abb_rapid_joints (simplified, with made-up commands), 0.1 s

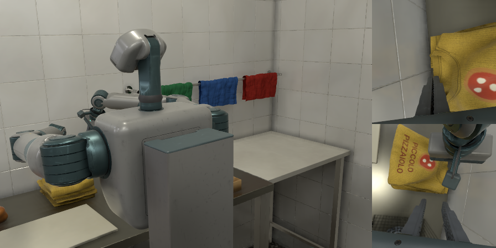R joints 88 26 -82 80 74 -77 -37, 799 -118 208, 38 13 -92, 93 -1 38, 37. L joints 82 2 -90 41 68 -57 -44, 908 6 90, 50 -10 -86, -87 -3 -50, 2. Torso joints 806. Base. Camera -773 527 710, 77 -60 -24, -62 -78 -2
T_ROB_R: MoveAbsJ [88.1,26.2,-82.2,79.8,73.6,-76.9,-36.7], v10, fine, tool0;
T_ROB_R: g_MoveTo 36.8;
T_ROB_L: MoveAbsJ [81.7,1.8,-90.5,41.2,68.0,-56.6,-43.9], v10, fine, tool0;
T_ROB_L: g_MoveTo 2.1;
Set_torso [805.7];
Set_base [0.0,0.0,0.0];

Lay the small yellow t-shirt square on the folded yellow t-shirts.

T_ROB_L: MoveAbsJ [81.6,1.2,-91.1,40.7,66.1,-55.9,-40.8], v30, fine, tool0;
T_ROB_L: g_MoveTo 5.4;
